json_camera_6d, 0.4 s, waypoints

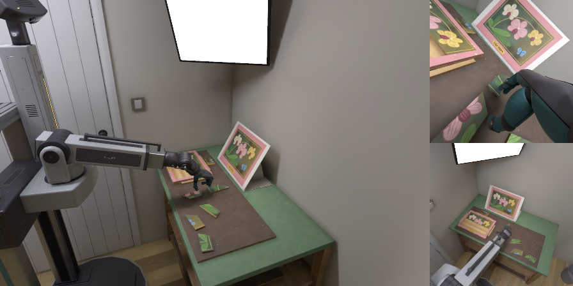R -64 232 1376, -1 90 43, 80 -26 55, 60, tips 15 10 122, 23 85 123, 6 85 123, -8 31 78, -18 32 70. Base. Camera 868, 0 -91 -42
{"arm": {"position": [-0.064, 0.232, 1.376], "rotation": [-0.603, -0.348, 0.718, 0.798, -0.256, 0.546], "gripper": 0.060, "thumb": [0.015, 0.010, 0.122], "index": [0.023, 0.085, 0.123], "middle": [0.006, 0.085, 0.123], "ring": [-0.008, 0.031, 0.078], "little": [-0.018, 0.032, 0.070]}, "base": [0.000, 0.000, 0.000]}

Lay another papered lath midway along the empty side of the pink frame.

{"arm": {"position": [-0.021, 0.294, 1.266], "rotation": [-0.693, -0.308, 0.652, 0.721, -0.290, 0.629], "gripper": 0.060, "thumb": [0.015, 0.009, 0.122], "index": [0.023, 0.085, 0.123], "middle": [0.006, 0.085, 0.123], "ring": [-0.008, 0.031, 0.077], "little": [-0.018, 0.032, 0.071]}, "base": [0.000, 0.000, 0.000]}
